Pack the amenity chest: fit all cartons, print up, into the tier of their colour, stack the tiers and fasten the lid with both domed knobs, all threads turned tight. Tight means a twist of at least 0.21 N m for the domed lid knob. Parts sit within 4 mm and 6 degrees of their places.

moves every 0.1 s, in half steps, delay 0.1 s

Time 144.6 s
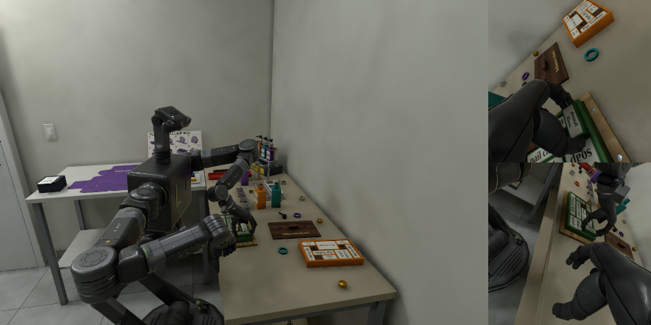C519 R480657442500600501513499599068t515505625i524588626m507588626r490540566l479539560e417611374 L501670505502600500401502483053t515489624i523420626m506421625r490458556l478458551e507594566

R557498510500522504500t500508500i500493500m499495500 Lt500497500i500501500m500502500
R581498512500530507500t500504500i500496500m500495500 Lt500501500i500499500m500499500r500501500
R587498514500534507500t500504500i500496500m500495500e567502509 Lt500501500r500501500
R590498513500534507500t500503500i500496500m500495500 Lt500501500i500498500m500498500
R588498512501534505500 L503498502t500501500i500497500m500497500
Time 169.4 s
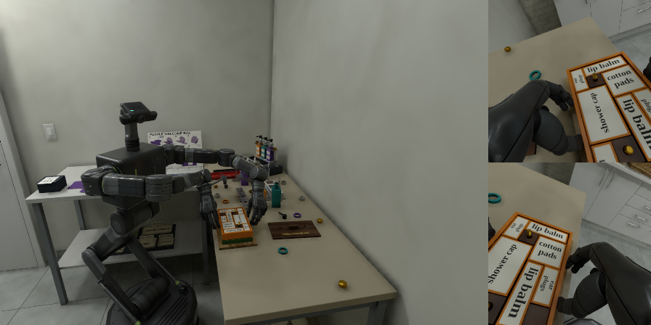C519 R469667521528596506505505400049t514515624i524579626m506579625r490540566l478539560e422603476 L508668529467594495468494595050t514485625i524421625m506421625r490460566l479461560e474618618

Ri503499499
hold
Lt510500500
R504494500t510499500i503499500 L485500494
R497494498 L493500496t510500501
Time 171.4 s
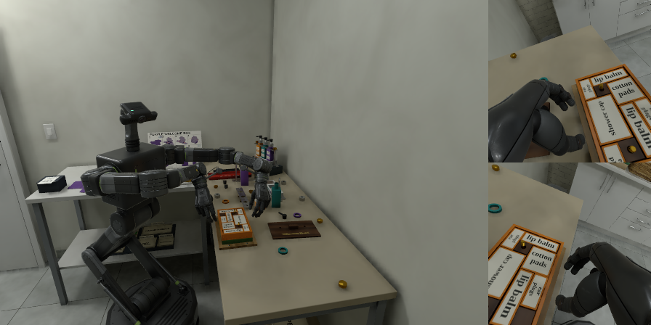C519 R466657519529595508508506400044t515517624i524577625m506577625r490540566l478539560e419596471 L511657529466594496470493595050t515486625i524421625m506421625r490460566l479461560e475614615

R496496424497466505500t500504500i500495500m500495500 L497440498e500468496
R497498422497464505500i500496500m500496500 L497462501e499480497
R498498425497464505500i500499500m500498500
R498498425497464505500t501507499i499496500m500496499r500501498l501500498
R499496423497464505500t500501500i500499500m500499500r500501500l501500500
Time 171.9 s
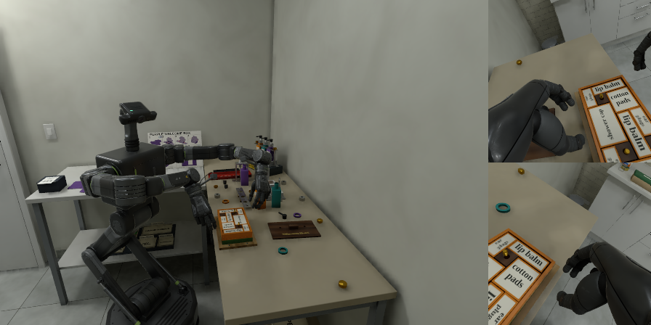C519 R465657501522597513536505407032t515523624i524570625m506570625r490540566l478539560e406594453 L511645529466594496470493595050t515486625i524421625m506421625r490460566l479461560e475608615

R498496425495466504500e432496442
R498498425496466502500r500500501l500500501e432498449
R497498426496464502500m500501500
R499498426496464502500
R499496426494464503500
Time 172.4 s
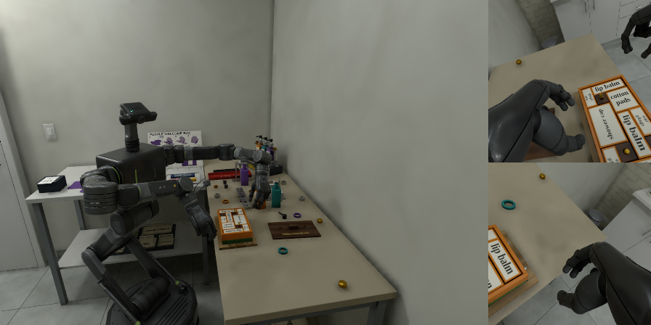C519 R465657480513598516565504424029t515525624i524569625m506569625r490541566l479539560e389594438 L511646529466594496470493595050t515486625i524421625m506421625r490460566l479461560e475609615

R498498425494466503500
R498498425494466503500e442504473
R499498426496464502500
R499496426495464501500
R497500426495464501500
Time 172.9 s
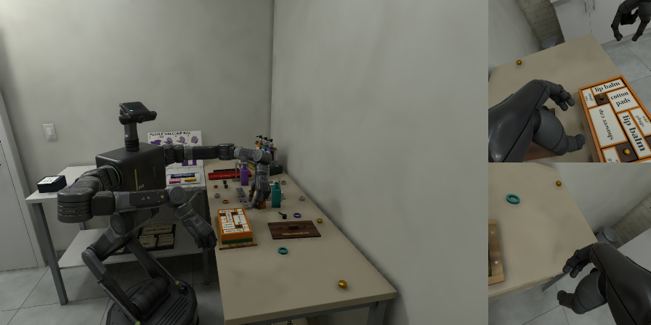C519 R465657461506599515585503447030t515525624i524569625m506569625r490541566l479539560e374596430 L511645529466594496470493595050t515486625i524421625m506421625r490460566l479461560e475608615

R497500426493464500500
R498500427493464500500
R498500427493464500500
R498502427496464500500
R498504427494464499500
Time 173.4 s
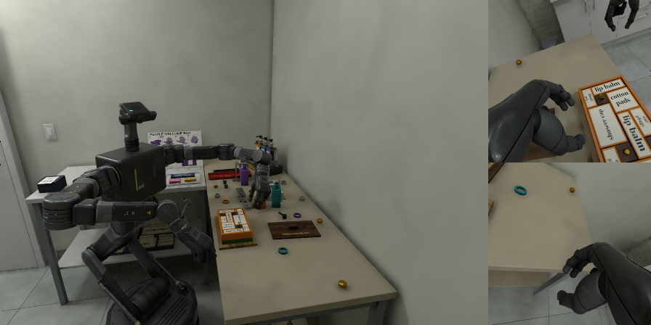C519 R465658443501599510597502475030t515525624i524569625m506569625r490541566l479539560e365599427 L511646529466594496470493595050t515486625i524421625m506421625r490460566l479461560e475608615

R498506427494464499500e497512498
R497506429493464500500
R497506429494464499500
R497510429494464499500
R497512429492464498500
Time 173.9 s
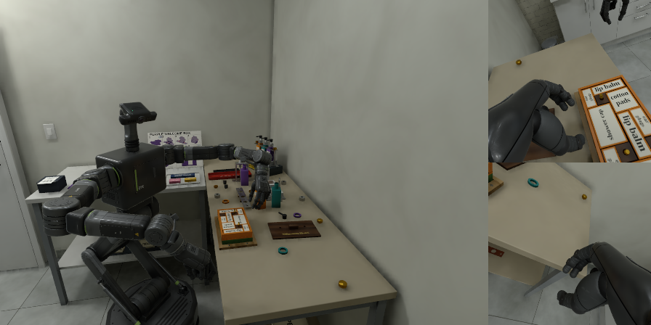C519 R465660424499600506600501505030t515525624i524569625m506569625r490541566l479539560e364604426 L511646529466594496470493595050t515486625i524421625m506421625r490460566l479461560e475608615

R499512430492464498500
R499512430492464498500
R497510433495466497500
R497508445495470497500
R496504467497482498500
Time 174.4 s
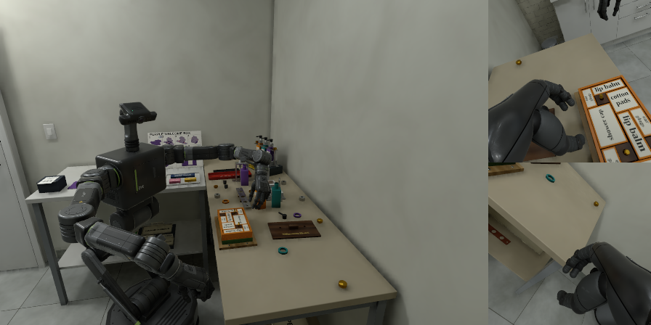C519 R465663406500600501594500534030t515525624i524569625m506569625r490541566l479539560e373611429 L511646528466594496470493595050t515486625i524421625m506421625r490460566l479461560e475608615

hold
hold
hold
hold
B500499502
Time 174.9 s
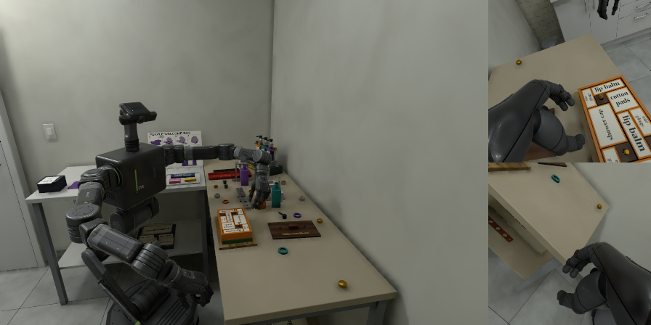C519 R465664403500600500592500539030t515525624i524569625m506569625r490541566l479539560e377612430 L511645529466594496470493595050t515486625i524421625m506421625r490460566l479461560e475608615

B500496507
B500493515
B501488524
B501484533
B501480541
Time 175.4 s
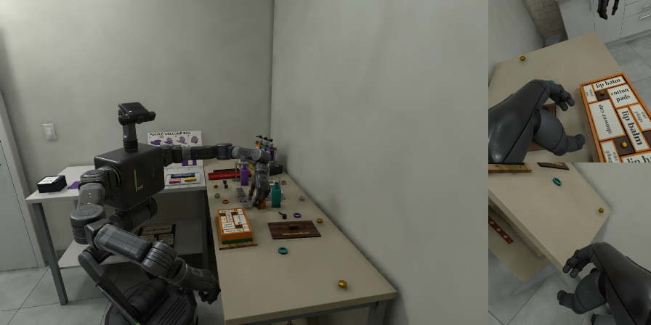C519 R471664406500600500590500544030t515525624i524569625m506569625r490541566l479539560e382612429 L511646533466594494465493593050t515486625i524421625m506421625r490460566l479461560e472608617

R498500499 B501477547
B501474553
B502471561
B502468567
B503466572
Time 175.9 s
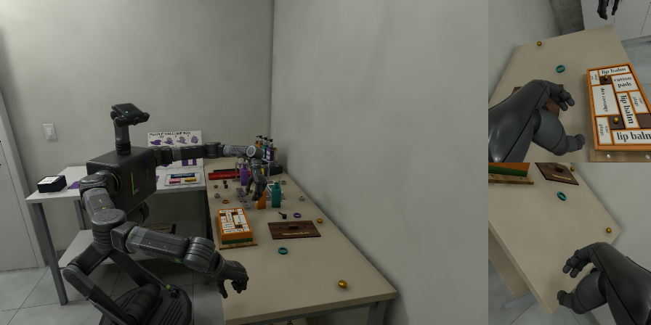C519 R494664416500600500580500560030t515525624i524569625m506569625r490541566l479539560e401612422 L509645549468594488448493585050t515486625i524421625m506421625r490460566l479461560e455608624

B503464576
B503462580
B503460582
B504459584
B504459585
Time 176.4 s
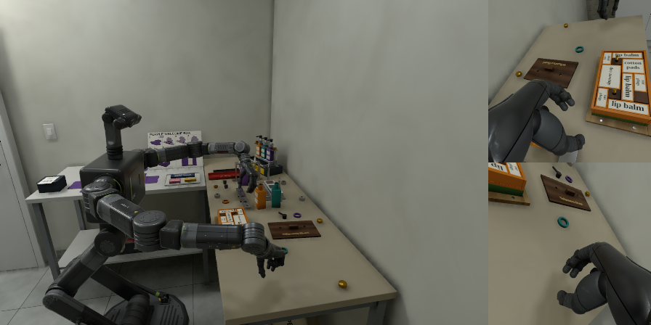C519 R524664441500600500560500580030t515525624i524569625m506569625r490541566l479539560e432612420 L500646572473594479425493566050t515486625i524421625m506421625r490460566l479461560e428608628

B504459585
B504460584
B504460584
B503461581
B503463577
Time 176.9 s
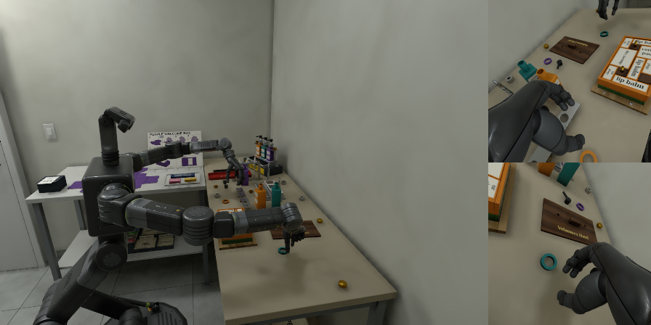C519 R547664475500600500532500595030t515525624i524569625m506569625r490541566l479539560e466612427 L484646593480594472409493540050t515486625i524421625m506421625r490460566l479461560e398608624

B503464575
B502467569
B502469565
B502473557
B502475552
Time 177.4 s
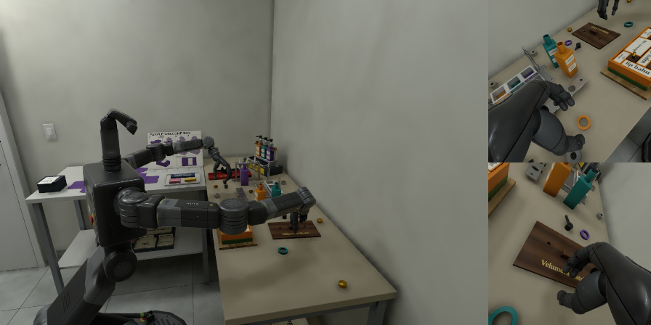C519 R557664508500600500507500600030t515525624i524569625m506569625r490541566l479539560e492612441 L466645606488594468401493516050t515486625i524421625m506421625r490460566l479461560e374608613

B501479544
B501482537
B500486529
B500490521
B500494512
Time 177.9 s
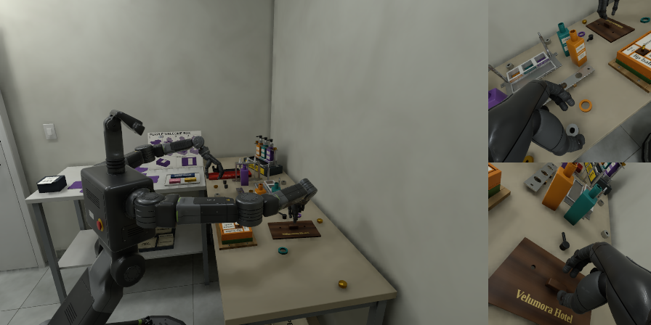C519 R559664527500600500492500600030t515525624i524569625m506569625r490541566l479539560e505612452 L455646611493594466400493501050t515486625i524421625m506421625r490460566l479461560e362608604

hold
hold
hold
hold
hold
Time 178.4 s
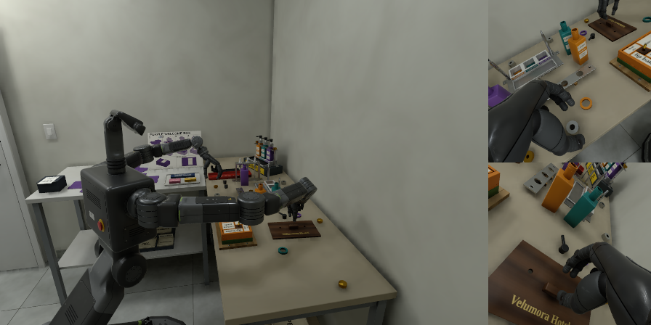C519 R559664529500600500491500600030t515525624i524569625m506569625r490541566l479539560e507612454 L454646611493594466400493500050t515486625i524421625m506421625r490460566l479461560e361608603

R501498491
R502498485500498500500
hold
R499496495
R498496499
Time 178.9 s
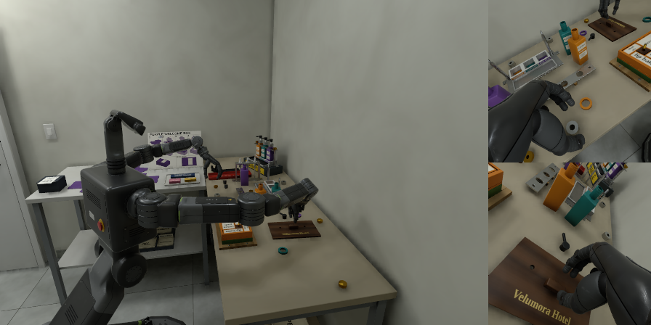C519 R560664526500600500490500600030t515525624i524569625m506569625r490541566l479539560e507612453 L454646611493594466400493500050t515486625i524421625m506421625r490460566l479461560e361608603

hold
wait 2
R498516496
R498534496500502500500
R499544495
R498538496
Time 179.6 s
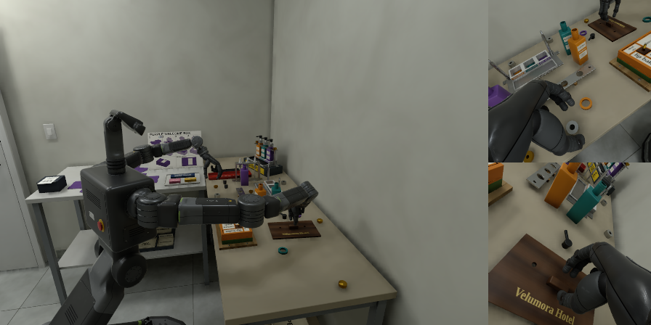C519 R560669526500600500491500600030t515525624i524569625m506569625r490541566l479539560e507614453 L454646611493594466400493500050t515486625i524421625m506421625r490460566l479461560e361608603

R498530499
R497524501
R496512500
hold
hold
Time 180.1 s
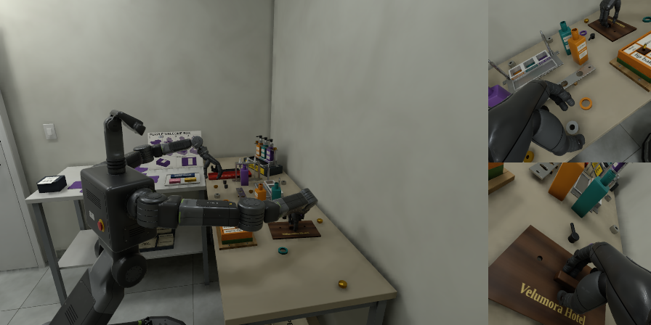C519 R560675526500600500491500600030t515525624i524569625m506569625r490541566l479539560e506618454 L454646611493594466400493500050t515486625i524421625m506421625r490460566l479461560e361608603

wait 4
R497496501
hold
hold
hold
Rt500505500i500495500m500495500
hold
Rt500505500i500495500m500495500
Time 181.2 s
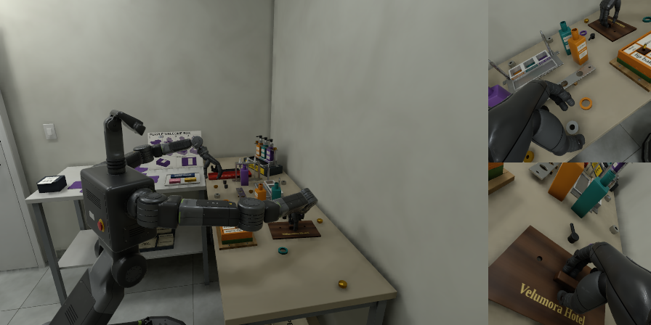C519 R560675526500600500491500600029t515525624i524569625m506569625r490541566l479539560e506618454 L454646611493594466400493500050t515486625i524421625m506421625r490460566l479461560e361608603

Rt500505500i500495500m500495500
Rt500504500i500495500m500495500
Rt500504500i500494500m500495500
Rt500501500i500498500m500499500
Rt501513496i499494498m500495497r500500499l500500499
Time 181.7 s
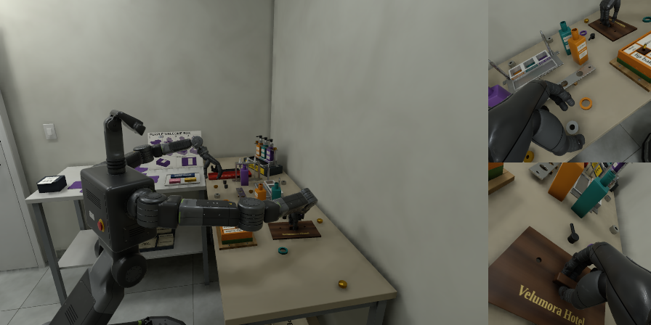C519 R560675526500600500491500600014t515532625i524560626m506561626r490541566l479539560e506618454 L454646611493594466400493500050t515486625i524421625m506421625r490460566l479461560e361608603

Rt503526489i497489495m499489494r500500497l500500497
Rt504535483i497484493m499485492l501500497
R496488500t504533484r500500497
R493470500i497483493m500484492r500500497l501501497
R486452501499508497500
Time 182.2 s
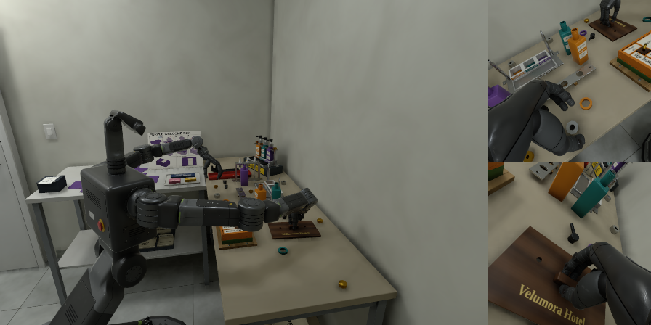C519 R560675526500600500491500600010t515535624i524560625m506560625r490540563l479539557e506618454 L454646611493594466400493500050t515486625i524421625m506421625r490460566l479461560e361608603

R475442499498522499500r500500497l500500498e504462449
R462442498500532500500r500500497l500500498e501458431
R453448498502536501500
R445456498502536501500r500501497l500501498
R443460499500536500500
